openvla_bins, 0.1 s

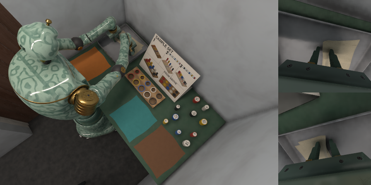R -62 -333 1336, 16 23 96, -78 63 -2, 31. L -196 -460 1381, 8 27 96, 79 -61 11, 31. Base. Camera 1164, -1 -34 -94

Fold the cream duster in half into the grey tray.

128 128 129 128 128 128 72 128 128 129 128 128 128 72 128 128 128
